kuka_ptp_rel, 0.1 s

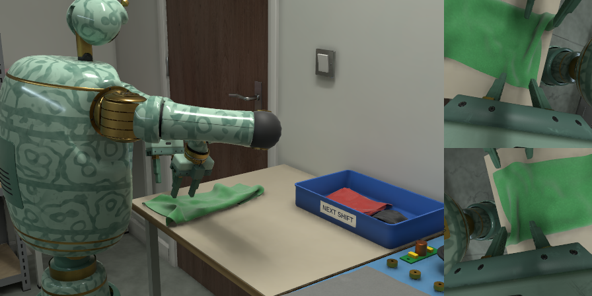R joints 92 34 -104 125 -115 69 -18, 327 -41 876, -16 33 -93, 99 0 -17, 47. L joints 84 45 -95 126 -118 78 -31, 346 94 875, -15 -33 -93, -99 -1 16, 48. Torso joints 295. Base. Camera -459 -1491 1491, 51 81 -28, 84 -54 -2

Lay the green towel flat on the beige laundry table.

R: PTP_REL {A1 -0.23, A2 0.04, A3 -0.09, A4 0.25, A5 -0.21, A6 -0.04, A7 0.33}
L: PTP_REL {A1 -0.12, A2 0.05, A3 -0.08, A4 0.35, A5 -0.29, A6 -0.04, A7 0.36}
